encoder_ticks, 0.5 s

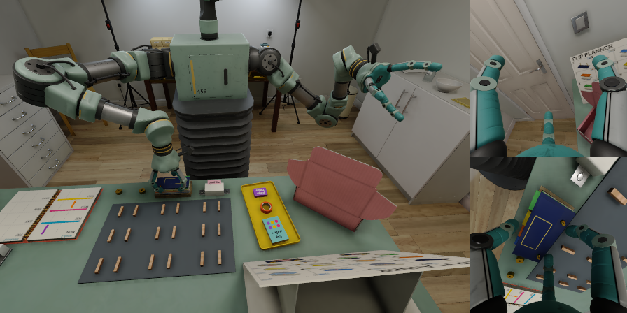R joints 104 37 -127 133 95 -73 120, 361 -173 51, 4 -1 -100, 100 -5 4, 76, tips 0 -60 146, 34 20 147, -34 19 147. L joints 12 48 43 141 76 -97 144, 438 488 394, 98 17 -7, 17 -98 7, 142, tips 0 82 147, 71 -41 147, -71 -41 147. Torso joints 351. Base. Camera 914 -15 627, -76 10 -64, 12 99 1
3226,2465,603,3561,3134,1213,3417,76,0,-60,146,34,20,147,-34,19,147,2188,2599,2539,3649,2914,943,3681,142,0,82,147,71,-41,147,-71,-41,147,351,0,0,2048

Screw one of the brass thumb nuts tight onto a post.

3273,2557,611,3585,3202,1176,3005,77,0,-61,146,34,20,147,-34,19,147,2188,2600,2539,3649,2914,942,3682,142,0,82,147,71,-41,147,-71,-41,147,352,0,0,2048
